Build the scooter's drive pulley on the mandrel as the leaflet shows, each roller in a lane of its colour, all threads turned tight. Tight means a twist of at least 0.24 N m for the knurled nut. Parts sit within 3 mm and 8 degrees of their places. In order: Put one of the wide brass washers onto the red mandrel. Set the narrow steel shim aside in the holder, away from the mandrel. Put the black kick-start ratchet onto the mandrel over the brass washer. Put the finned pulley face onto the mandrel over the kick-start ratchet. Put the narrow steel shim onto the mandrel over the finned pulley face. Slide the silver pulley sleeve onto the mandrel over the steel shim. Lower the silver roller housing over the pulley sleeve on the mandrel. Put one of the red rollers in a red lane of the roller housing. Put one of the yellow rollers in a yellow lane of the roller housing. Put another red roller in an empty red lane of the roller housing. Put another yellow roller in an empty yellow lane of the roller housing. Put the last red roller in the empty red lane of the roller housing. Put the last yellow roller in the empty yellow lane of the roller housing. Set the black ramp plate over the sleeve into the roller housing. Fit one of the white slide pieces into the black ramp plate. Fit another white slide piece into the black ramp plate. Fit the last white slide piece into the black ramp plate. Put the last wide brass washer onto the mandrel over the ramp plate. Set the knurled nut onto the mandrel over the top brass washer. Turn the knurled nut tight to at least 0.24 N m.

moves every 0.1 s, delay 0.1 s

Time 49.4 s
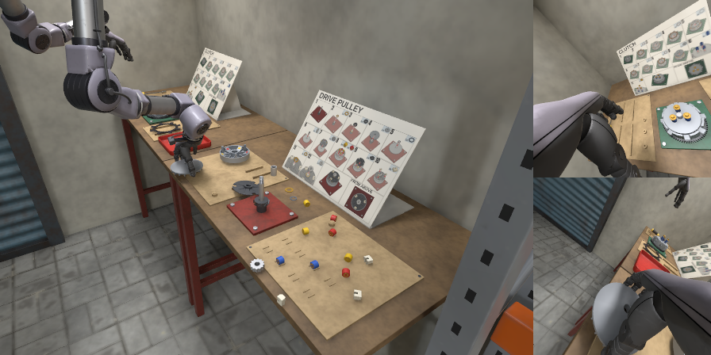C531 R432647512502600497447504585096t514497625i527615618m505617618r483611619l459607600e404559438 L335589661500600500453500412096t515512623i526395624m505394625r484394622l460398603e303549562

R500494500
hold
hold
hold
R503494498500501501500
R506487495500503501500
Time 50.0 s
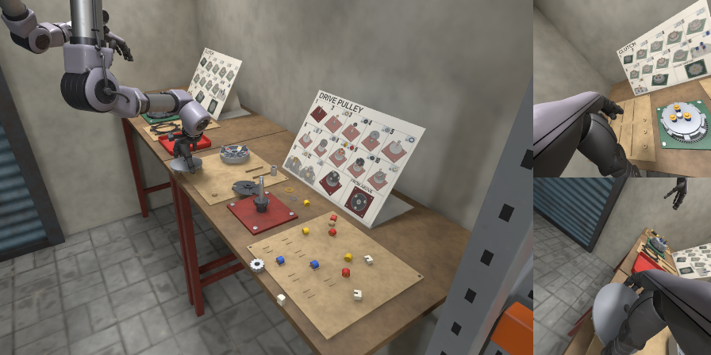C531 R432645512502600497447504585096t514497625i527615618m505617618r483611619l459607600e404559437 L335589661500600500453500412096t515512623i526395624m505394625r484394622l460398603e303549562

R513479490500508500500
R518475484500514500500
R521475482500521500500t503526502i499484505r499499500
R522478481500527500500
R522481481500529500500
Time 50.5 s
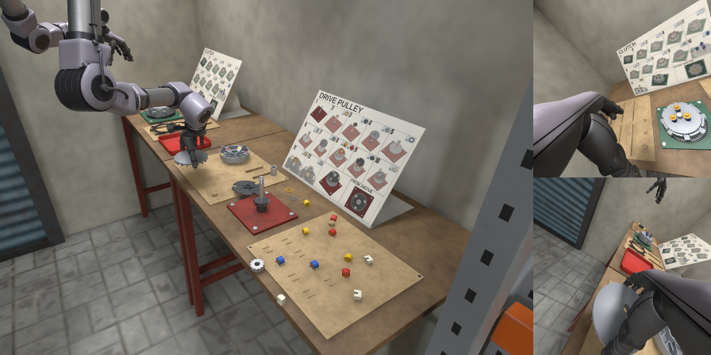C531 R440634505501600497469504595096t515497625i527615618m505617618r483611619l459607600e407553422 L335589661500600500453500412096t515512623i526395624m505394625r484394622l460398603e303549562

R522484481500529499500i499484505r499498501
R521486482500529499500
R521488482501529499500
R521490482500527499500i499484505r499500500
R521491483500526499500
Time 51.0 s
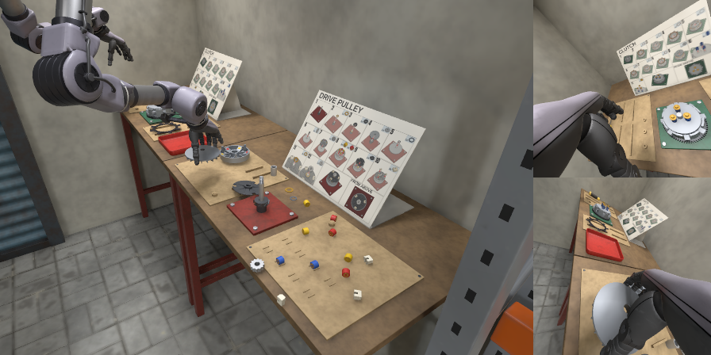C531 R451627495499600497520503598096t515497625i527615618m505617618r483611619l459607600e407545410 L335589661500600500453500412096t515512623i526395624m505394625r484394622l460398603e303549562

R519492484500525499500
R519493483500524499500
R519493483499524499500
R519494484499523500500
R520494483500524499500
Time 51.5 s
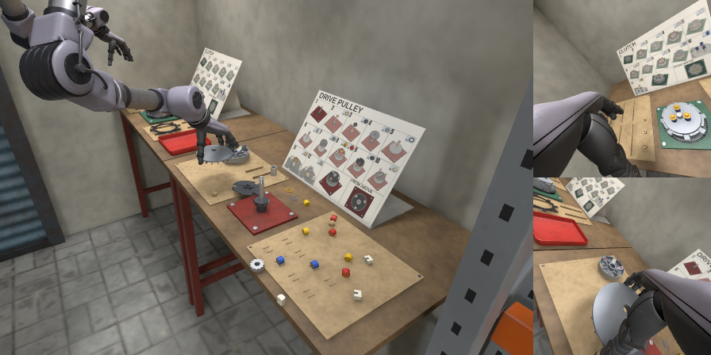C531 R460623487498600497560503580096t515497625i527615618m505617618r483611619l459607600e408541405 L335589661500600500453500412096t515512623i526395624m505394625r484394622l460398603e303549562

R520495482500525499500
R521495481499527499500
R523495481499529499500
R525495480499530499500
R525495478499530500500
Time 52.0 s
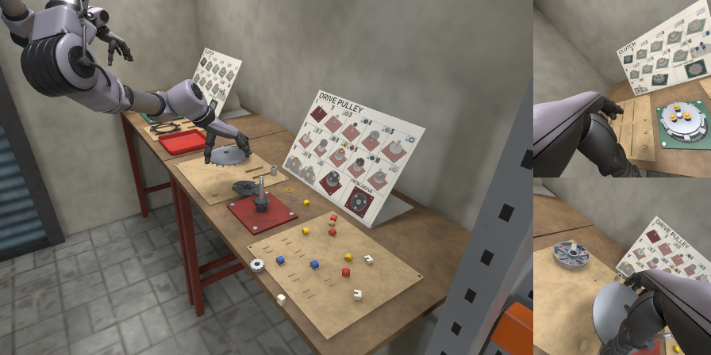C531 R471620477497600498590503544096t515497625i527615618m505617618r483611619l459607600e413539402 L335589661500600500453500412096t515512623i526395624m505394625r484394622l460398603e303549562

R525496479499529500500
R525497479499529499500t501525501i499484505r500498500
R525498478499529499500
R526498477499529500500
R530500475499526500500
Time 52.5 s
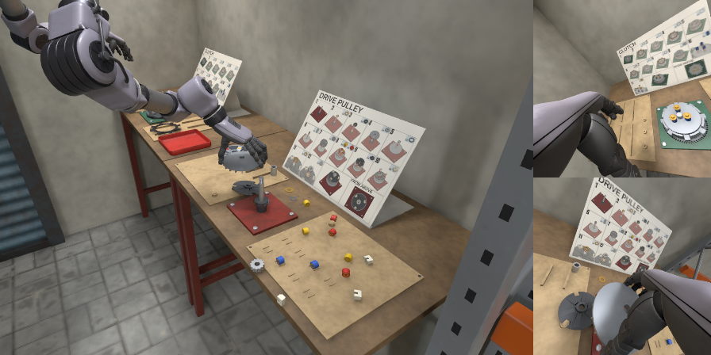C531 R483619466496600500600504494096t515497625i527615618m505617618r483611618l459607600e423537402 L335589661500600500453500412096t515512623i526395624m505394625r484394622l460398603e303549562

R531502474499521500500
R524504479499512499500
R515505486499506499500
R506504494
R502501498499500500500
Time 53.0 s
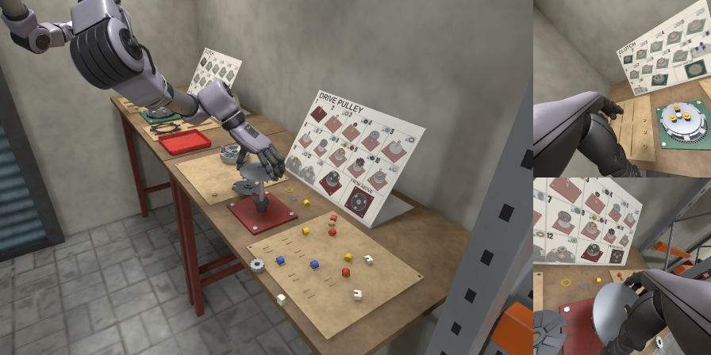C531 R494620456497600500595503468096t515497625i527615618m505617618r483611618l459607600e433534402 L335589661500600500453500412096t515512623i526395624m505394625r484394622l460398603e303549562

hold
hold
R500503501
R501506502499499500500
R500508501
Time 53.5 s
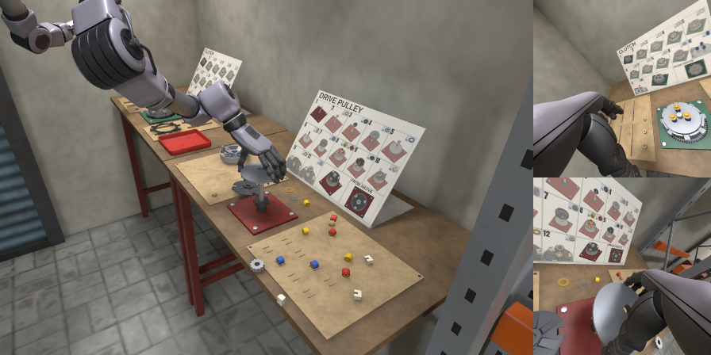C531 R495622456496600499595503468096t515497625i527615618m505617618r483611618l459607600e432536403 L335589661500600500453500412096t515512623i526395624m505394625r484394622l460398603e303549562

R500508501499500499500t502525502i499484505r499498501
R500510499
R500510500
R501510500i499484505r499497501
R500510500
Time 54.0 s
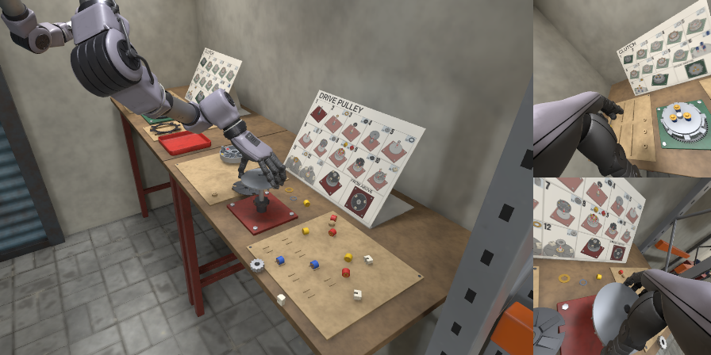C531 R495626456497600498595502469096t515497625i527615618m505617618r483611619l459607600e430539406 L335589661500600500453500412096t515512623i526395624m505394625r484394622l460398603e303549562

R500516500
R500524500
R500529500
R500529500
R500522500
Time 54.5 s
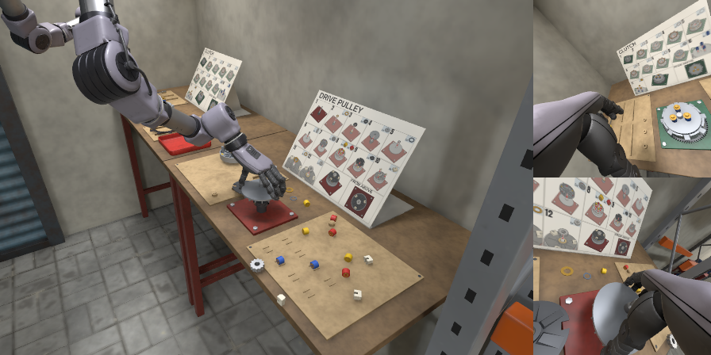C531 R495638456497600498595502469096t515497625i527615618m505617618r483610619l459607600e425547414 L335589661500600500453500412096t515512623i526395624m505394625r484394622l460398603e303549562

R500514500500500500500t502519502i500488504m500495501r499498501
R500506500t500506501i500496501m500498500r500499500l500501500
Rt500499500i500501500m500501500r500501500
Ri500501499m500501499r500501499
Rt500500499i500501499m500501499r500502499l500501499
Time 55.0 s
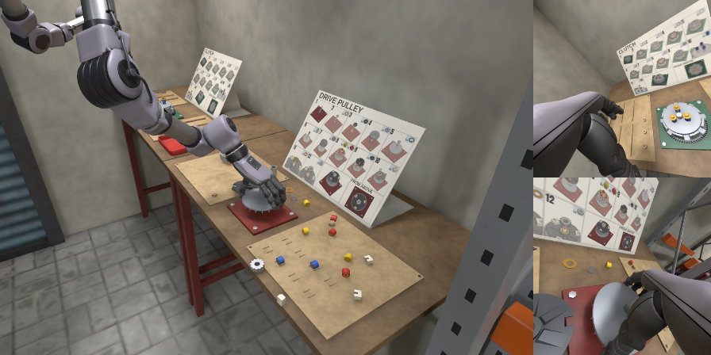C531 R495643456497600498595502469096t515495624i527616618m505617618r483611619l459608599e425548417 L335589661500600500453500412096t515512623i526395624m505394625r484394622l460398603e303549562

Ri500501499m500501499l500502499
R498502499t500498498i500504497m500503497r500504498l499503497
Rt500487496i501506496m500506496r499508495l499505496
Rt500480493l499506495
Rt500482494i500502499m500503499r499506496l499506495
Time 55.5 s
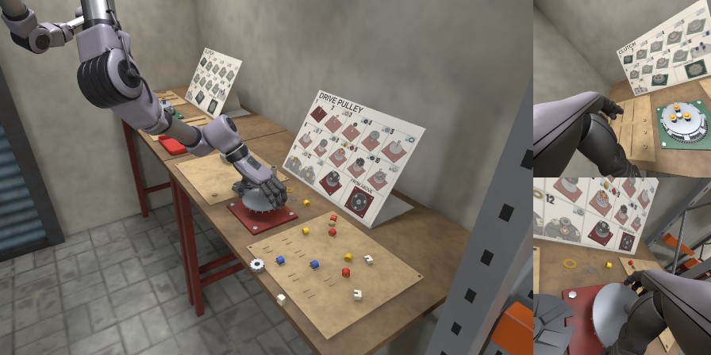C531 R495643456497600498595502469096t515488622i528621614m505622614r483617615l458612596e425548416 L335589661500600500453500412096t515512623i526395624m505394625r484394622l460398603e303549562

Rm500500501l499503497
Rt500495498i500498502m500499502l500501499
Rm500498502
Ri500499501
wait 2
R498494500
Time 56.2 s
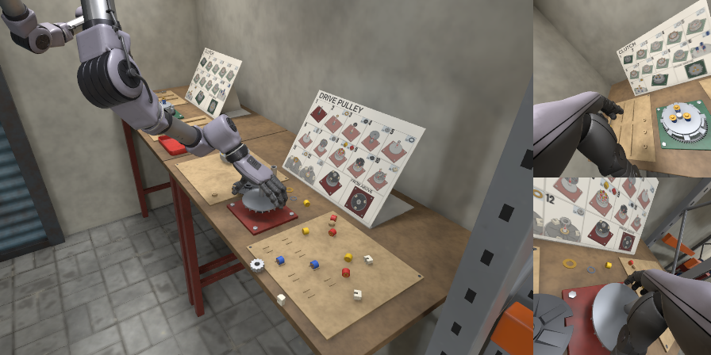C531 R495643456497600498595502469096t514472616i528620615m505622615r482621612l457616592e425548416 L335589661500600500453500412096t515512623i526395624m505394625r484394622l460398603e303549562

R498485500
R499470499
R501461499
R501464500
R500476500
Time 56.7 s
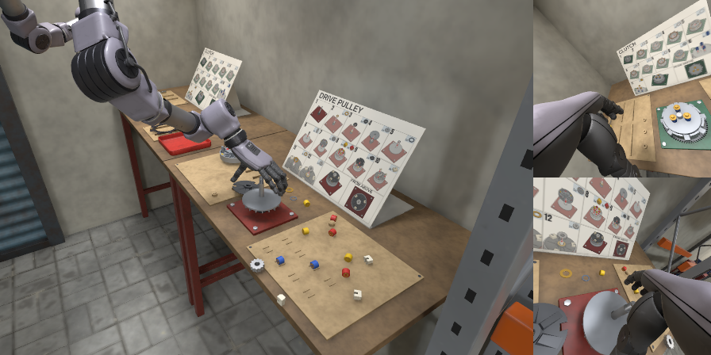C531 R495629456497600498595502469096t515472616i528620615m505622616r482621612l457616592e428541407 L335589661500600500453500412096t515512623i526395624m505394625r484394622l460398603e303549562

R499488500
R500496500
hold
hold
R500500500
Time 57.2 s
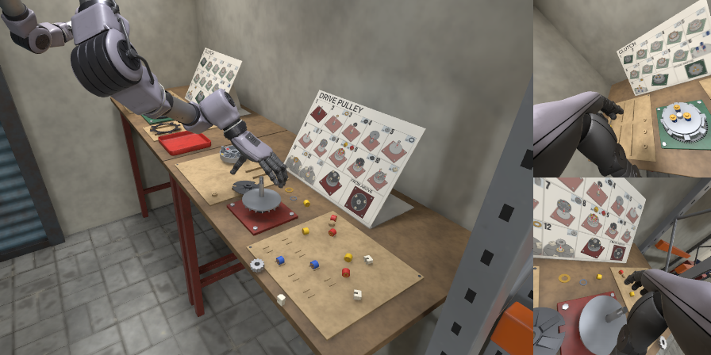C531 R495626456497600498595502469096t514472616i528620615m505622616r482621612l457616592e430539405 L335589661500600500453500412096t515512623i526395624m505394625r484394622l460398603e303549562

Rt501501501i500498502m500492502r500498501
Rt500506503i499493505m500463502r502482504l502491507
Rt500510505i498488508m500433483r505438494l509460514
Rt500511505i499487508m500434462r506425469l515429496
Rt500510504m500459459r504442452l513433465
Rr501476461l507461454
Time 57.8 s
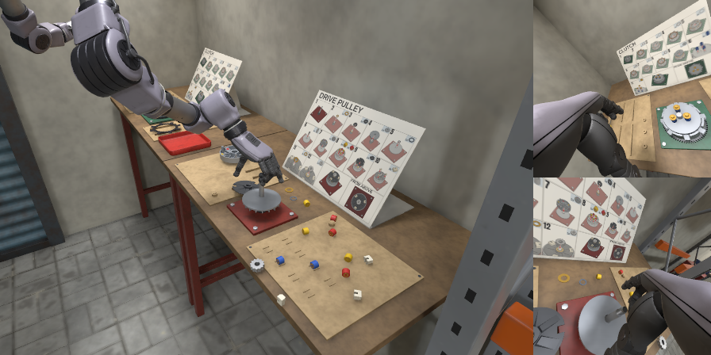C531 R495626456497600498595503469077t515485622i526607624m505547585r489545587l472547592e430539405 L335589661500600500453500412096t515512623i526395624m505394625r484394622l460398603e303549562

Rr500495482
Rm500499496r500499493l500501490
Rt500502501i500498501l500500497
R501500501t500505501i499495500
R503500502t500508501i499491500
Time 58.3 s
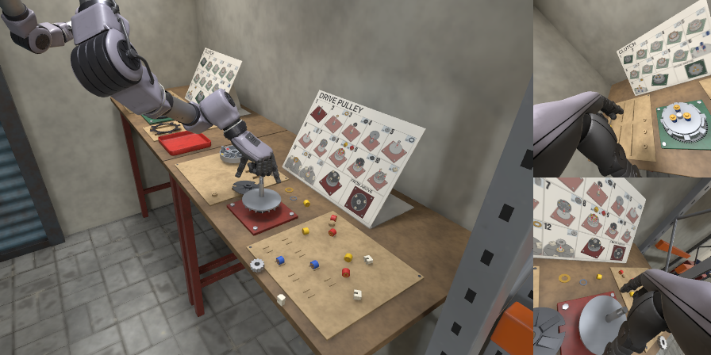C531 R495626456497600498595503469068t515489623i525601626m505544574r489540566l473538560e430539406 L335589661500600500453500412096t515512623i526395624m505394625r484394622l460398603e303549562

R507500504t500510501i499490500
R510501505t500512501i499490498
R513502508500499500500i499490493
R515504510500498500500i499490489
R518506511501497499500t500501496i500490486
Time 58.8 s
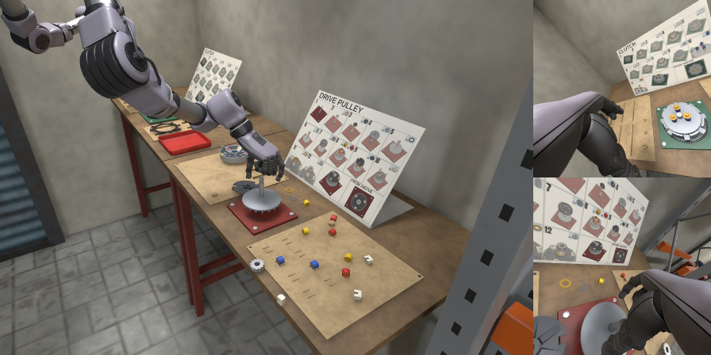C531 R500627459497600498595503470045t515504625i524583619m505544574r489540566l473537560e433541409 L335589661500600500453500412096t515512623i526395624m505394625r484394622l460398603e303549562

R520508512501497499500t500504492i499490490
R521510513500497499500t500508488i499490495
R521512514500497499500t500510486i500497499
R520513513501497499500t500510490i500496500
R520514512501496499500t500510495
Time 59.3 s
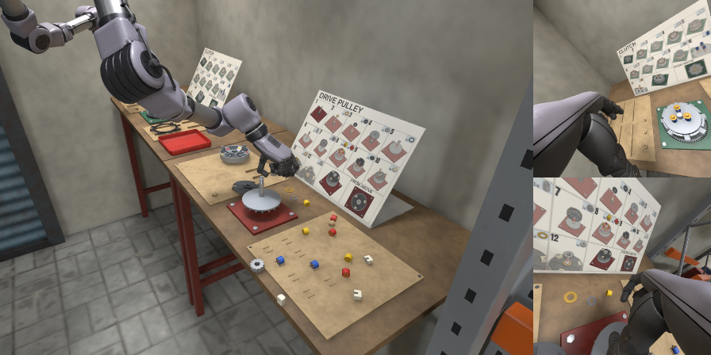C531 R511632466498600499597502475028t515515610i523572610m505544574r489540566l473537560e437547419 L335589661500600500453500412096t515512623i526395624m505394625r484394622l460398603e303549562

R519515512501496499500t500501501i500497499
R518517511500497499500t500507498i499491497m500500498r500501498l500500498
R515519510500497499500t500503499i500499500m500500501r500501500l500501500
R513520508501497499500i500498500m500500501l500501500
R510518506t500501500i500504502m500500501r500500501l500500501
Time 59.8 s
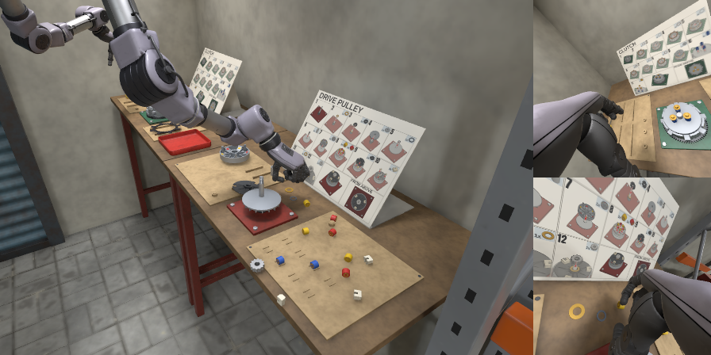C531 R520642471499600500598501482018t516523608i523567609m505544574r489540566l473538559e440552432 L335589661500600500453500412096t515512623i526395624m505394625r484394622l460398603e303549562

R507516504500498500500
R504513503
R502511501
R501508500
R500505500
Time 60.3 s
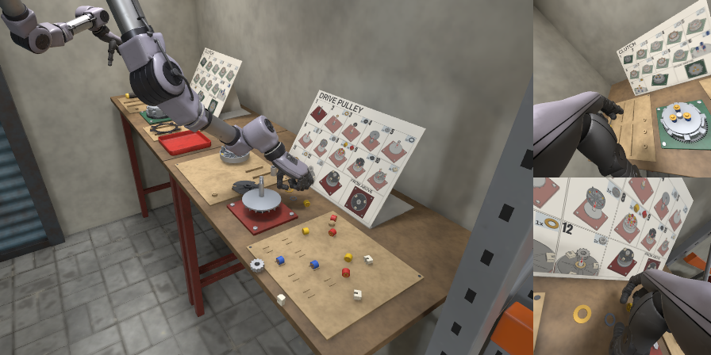C531 R522648472499600500599501483018t516523608i523569610m505544574r489540566l473538559e441554439 L335589661500600500453500412096t515512623i526395624m505394625r484394622l460398603e303549562

R500503500
hold
hold
hold
R501506500500500499500
R501511500
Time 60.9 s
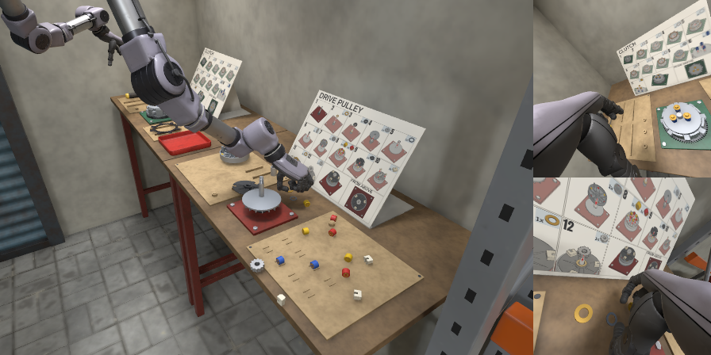C531 R522649472499600500599501483018t516523608i523569610m505544574r489540566l473538559e441555441 L335589661500600500453500412096t515512623i526395624m505394625r484394622l460398603e303549562

R500514500
R500513500
R500511500
R500508501
hold
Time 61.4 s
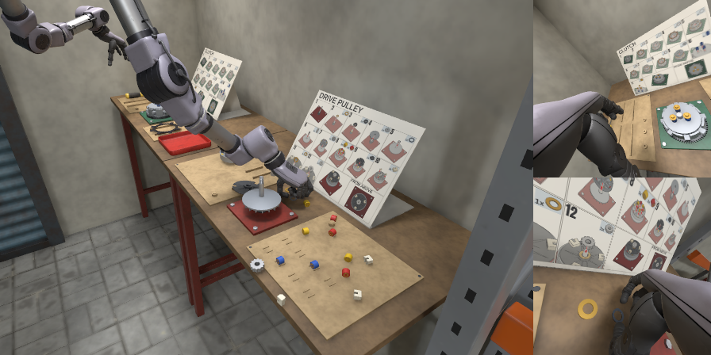C531 R522655472500600500599500483018t516523608i523569610m505544574r489540566l473538559e442556448 L335589661500600500453500412096t515512623i526395624m505394625r484394622l460398603e303549562

hold
Rt500502500i500499500
Rt500505500i500495500
hold
Ri500495500
Ri500495500
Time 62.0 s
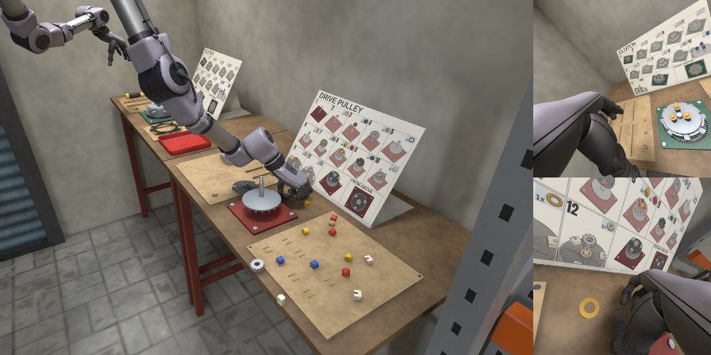C531 R522656472500600500599500483012t516527608i522564609m505544574r489540566l473538559e442556448 L335589661500600500453500412096t515512623i526395624m505394625r484394622l460398603e303549562

Rt500501500i500495500
Rt500502500i500495500
Rt500503500i500495500
Rt500499500i500499500
Rt501502499i500498498m500500499r500500499l500500499
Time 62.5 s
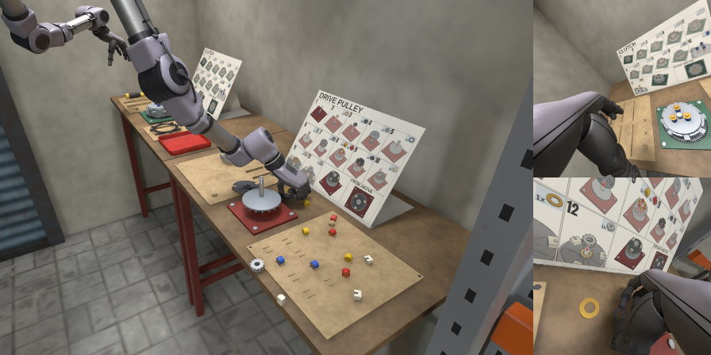C531 R522656472500600500599500483008t515529609i522559610m505544574r489540566l473538559e442556448 L335589661500600500453500412096t515512623i526395624m505394625r484394622l460398603e303549562

Rt501504498i500497497m500500497r500500497l500500497
R499499500t501505498i500496498
R500496500t500505499m500500497r500500497
R500493499m500500497r500500497l500500498
R501491500m500500497l500500498
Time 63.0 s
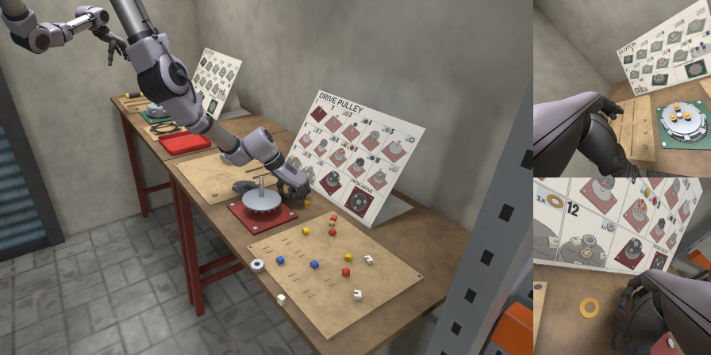C531 R522655472500600500599500483008t515529608i522559610m505544571r489540563l473538557e442556446 L335589661500600500453500412096t515512623i526395624m505394625r484394622l460398603e303549562

R500491499m500500497r500500497l500500498
R500491500m500500497r500500497l500500498
R500494499
Rm500500497r500501498l500501498
hold
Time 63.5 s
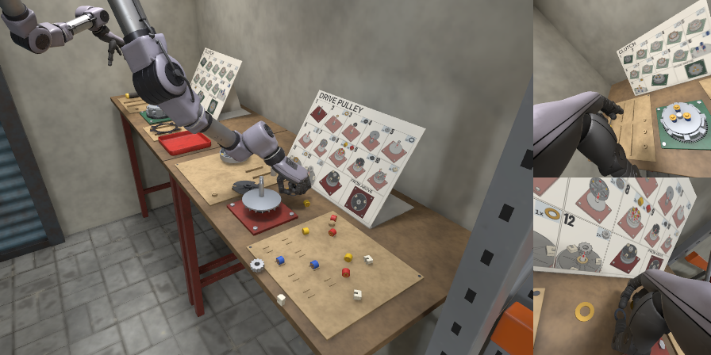C531 R522651472500600500599500483008t515529609i522559610m505544566r488541559l473538554e441555442 L335589661500600500453500412096t515512623i526395624m505394625r484394622l460398603e303549562

hold
R500493500
R500485501
R500473500
R500463500
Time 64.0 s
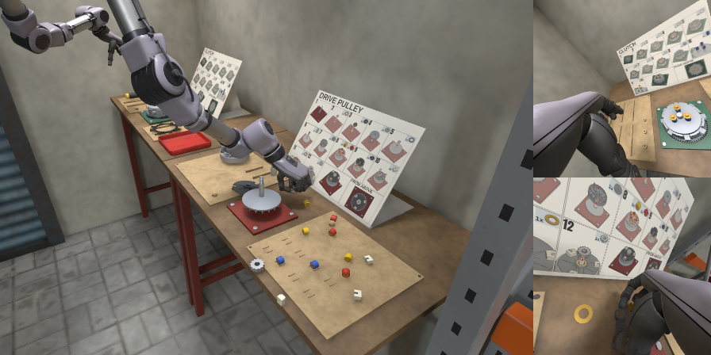C531 R522647472500600500599500483008t515529609i522559610m505544565r488541558l473539552e441554437 L335589661500600500453500412096t515512623i526395624m505394625r484394622l460398603e303549562

R501457499
R501456500
R500457500
R498462499
R491476494500502500500
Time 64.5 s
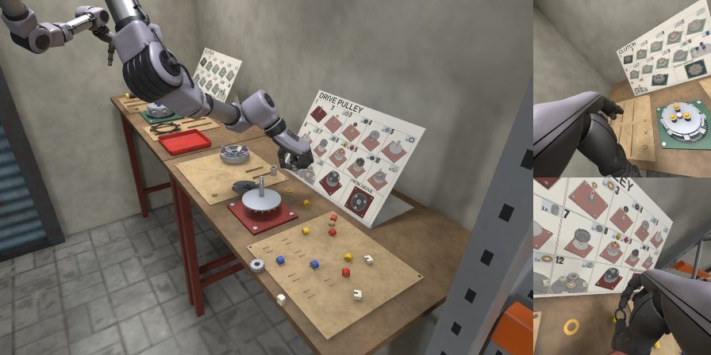C531 R522627472501600500599499483008t515529609i522559610m505544565r488541558l473539552e444546423 L335589661500600500453500412096t515512623i526395624m505394625r484394622l460398603e303549562

R481489486500505500500
R469499477501511501500
R461502470501517501500
R459505468501519501500
R460506469501517501500
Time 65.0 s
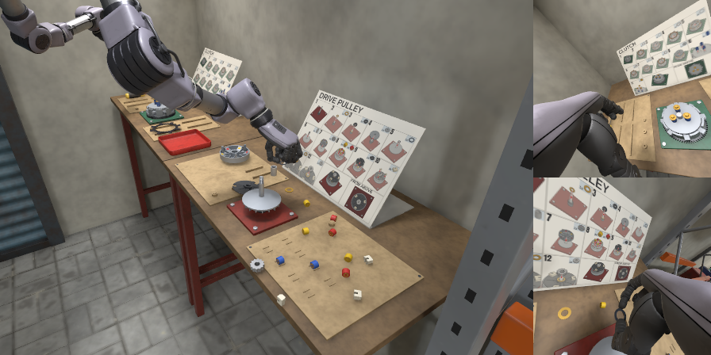C531 R509621462500600501594500466008t515529609i522559610m505544565r488541558l473539552e439539409 L335589661500600500453500412096t515512623i526395624m505394625r484394622l460398603e303549562

R471507477500511501500
R482507486500506501500
R493505495
R497502498
Rt502505498m500501500r500501499l500501500
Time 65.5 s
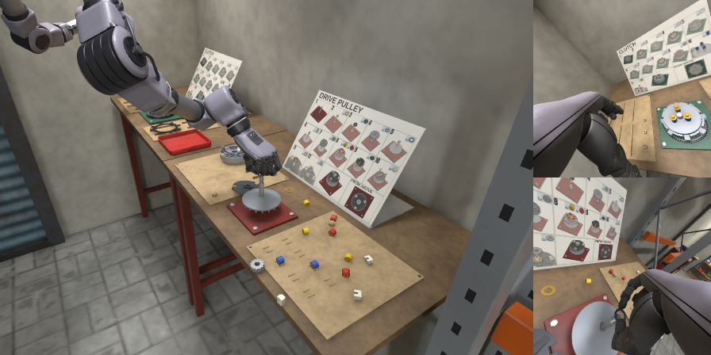C531 R497624454499600502588501452008t515529609i522559610m505544565r488541558l473539552e432538405 L335589661500600500453500412096t515512623i526395624m505394625r484394622l460398603e303549562

R500500500
R500501500
R501503500
R500506500
R500509500
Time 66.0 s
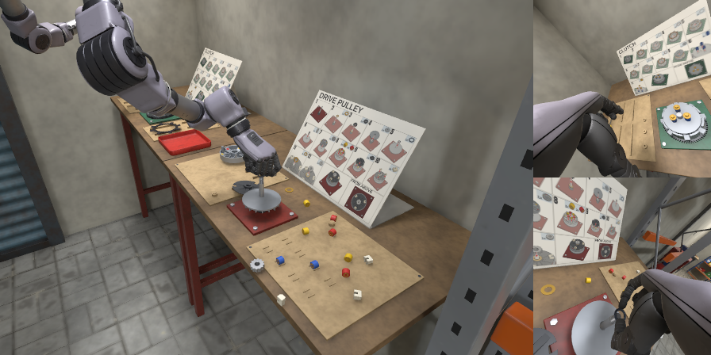C531 R497625454499600502588502453008t516529609i522559610m505545565r488542557l472540552e432539406 L335589661500600500453500412096t515512623i526395624m505394625r484394622l460398603e303549562

R500511500501500499500
R500511500502499499500
R499511499503500499500
R500511499504500499500
R500512500505500498500
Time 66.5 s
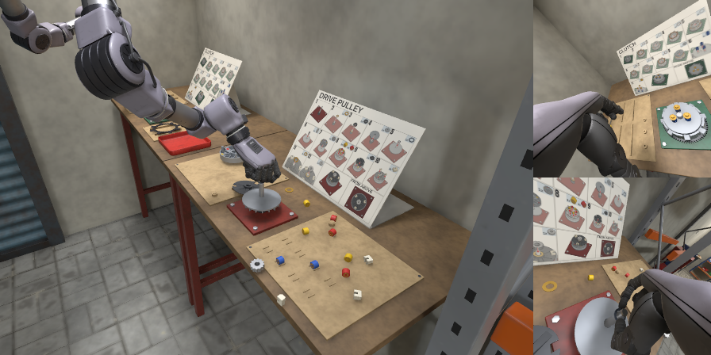C531 R497630454500600505588502453008t516529609i522559610m505545565r488542557l472540552e429541408 L335589661500600500453500412096t515512623i526395624m505394625r484394622l460398603e303549562

R500519499508500498500
R500525499510500497500
R500523499507500498500
R499515500t501504499i500497499
R500506500t500501500i500499500
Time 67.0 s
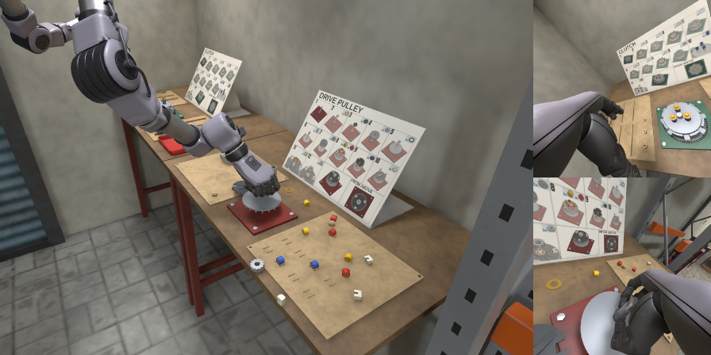C531 R497640454504599516588504453008t516529609i522559610m505545565r488542557l472540552e426544411 L335589661500600500453500412096t515512623i526395624m505394625r484394622l460398603e303549562

R500502500t500499500i500501500
hold
Rt500498500i500502500
Ri500502500
Rt500496500i500504500
Rt500493500i501509500m500499503r500499503l500499502
Ri501510500m500499505r500499505l500499504
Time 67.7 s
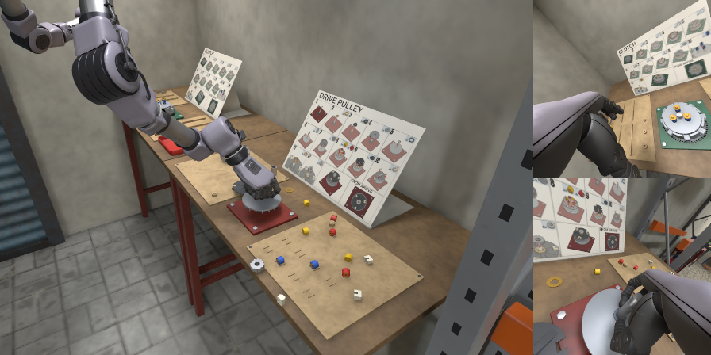C531 R497641454504599516588504453012t516526608i522562609m505545565r488542557l472540552e426545411 L335589661500600500453500412096t515512623i526395624m505394625r484394622l460398603e303549562

Rt500498500m500499507r500498506l500498505
Rt500502500m500500506r500499505l500499504
Rt500503500i500499500m500500504r500499504l500499503
Rt500503500i500497500m500500503l500500502
Rr500500502
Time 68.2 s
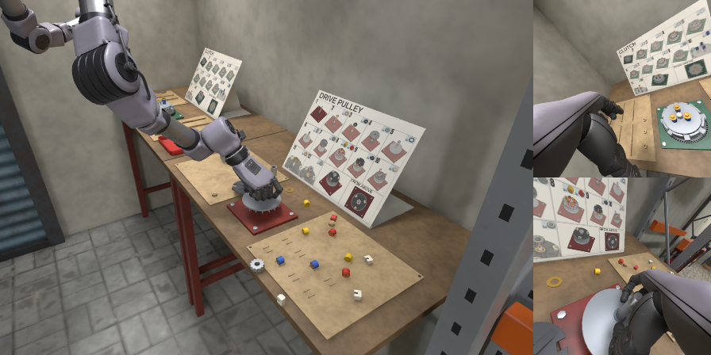C531 R497641454504599516588504453018t516524608i523570609m505544573r489540565l473537558e426545411 L335589661500600500453500412096t515512623i526395624m505394625r484394622l460398603e303549562

Rr500500501
R500499500t500499500
R500495500t500501499i500497499m500500498r500500499l500500499
R501489500t500503499i500496499m500500497r500500497l500500497
R501478500m500500497
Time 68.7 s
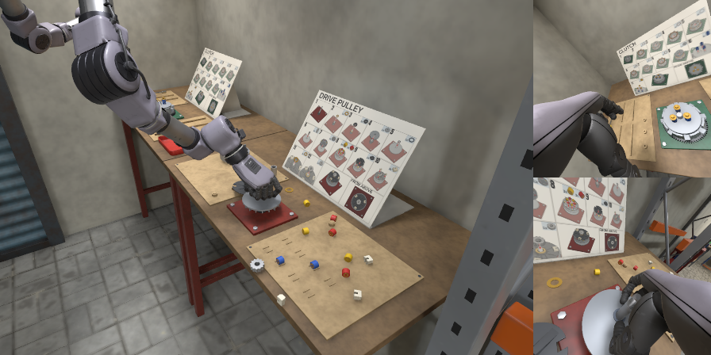C531 R497639454504599516588504453014t516526608i523566609m505543573r489540565l473538558e426544410 L335589661500600500453500412096t515512623i526395624m505394625r484394622l460398603e303549562

R500469500t499499501i500502501m500500502r500500501l500500501
R500465499l500500503
R500466499
R500474500t500499500r500500501
R500483501
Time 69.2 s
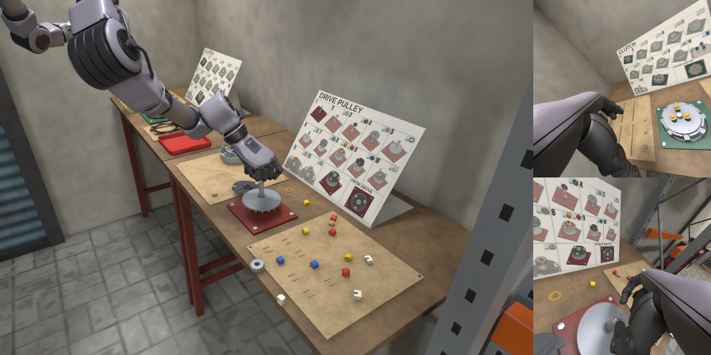C531 R497624454504599516588504453015t515525609i523567609m505543574r489540566l473538560e432534401 L335589661500600500453500412096t515512623i526395624m505394625r484394622l460398603e303549562

R500493501
hold
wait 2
Rt500498504i500504506
Rt500489512i501515514
Rt499474516i502529516
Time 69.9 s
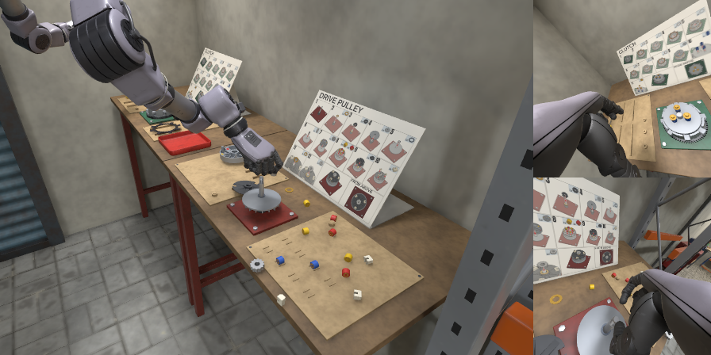C531 R498621454504599516588504453021t515522613i523573616m505543574r489540566l473538560e434531399 L335589661500600500453500412096t515512623i526395624m505394625r484394622l460398603e303549562

Rt500469511i502529509
Rt500475504i502521501
Rt501487499i501509498
hold
Rt500497499
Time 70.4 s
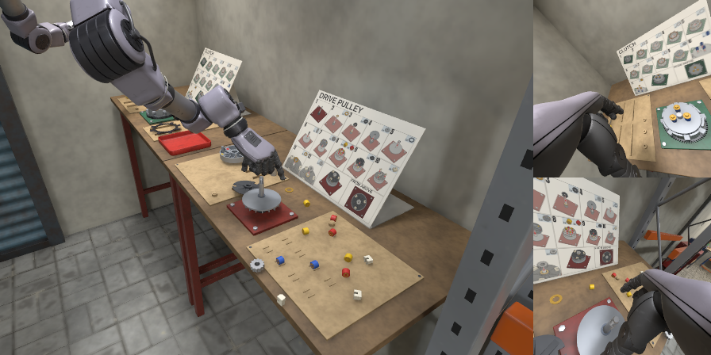C531 R498621454504599516588504453070t515489623i526605625m505543574r489540566l473538560e434531399 L335589661500600500453500412096t515512623i526395624m505394625r484394622l460398603e303549562

hold
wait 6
R501499505t500508501i499494501
R502499512t500512501i499490501
R503499524t500514501i499488501
R505500534500499499500t500512500i499489500
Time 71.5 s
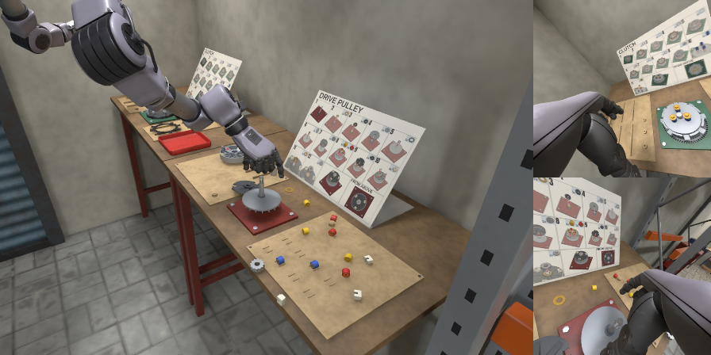C531 R498621459504599516588504453055t515499624i525595626m505543574r489540566l473538560e434534402 L335589661500600500453500412096t515512623i526395624m505394625r484394622l460398603e303549562

R507501543499499499500t500511500i499490500
R508502547499498499500t500512500i499490500
R508502550499498499500t500512500i499489500
R508504550499498499500t500512500i499489500
R508505550499499499500t500504500
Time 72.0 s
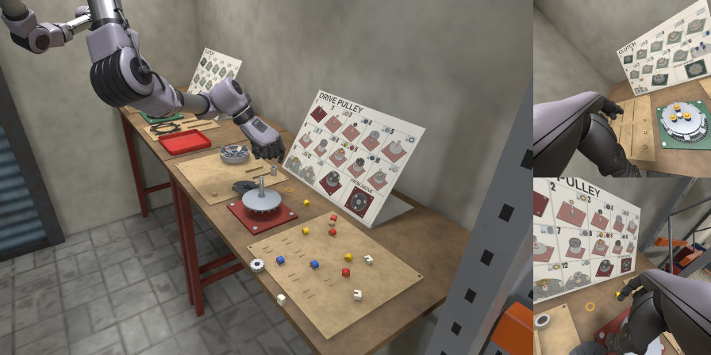C531 R503622482505599515590502456030t515516624i523578626m505543574r489540566l473538560e430551423 L335589661500600500453500412096t515512623i526395624m505394625r484394622l460398603e303549562

R508506549498499499500t500502500i500496499m500500499r500500499l500500499
R508507547499498499500t500496500i500498500m500500499r500500501l500499500
R507509545499498499500t500500501i500497500m500500499l500499500
R505510534t500504500m500500501r500500501l500500501
R503513523i500496499m500500499r500500499l500501499
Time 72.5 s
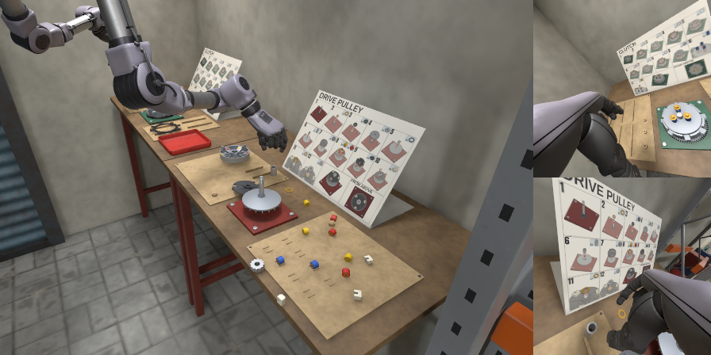C531 R507626505506599513591500458026t515518625i523572626m505543574r489540567l473537560e429560449 L335589661500600500453500412096t515512623i526395624m505394625r484394622l460398603e303549562

R502519510t500502500i500499500m500500501r500500499l500501500
R501525503t500501500
R500521500m500500501
R499515499
R500508500
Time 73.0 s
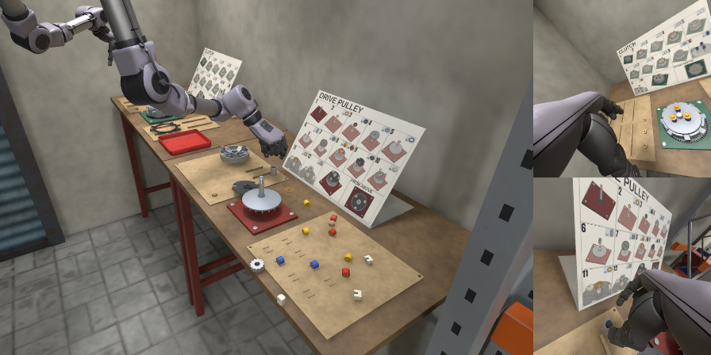C531 R507636508506599513591500458022t515521625i523571626m505543575r489540566l473538560e429561456 L335589661500600500453500412096t515512623i526395624m505394625r484394622l460398603e303549562

hold
hold
hold
R499508499
R499517499
R499521500
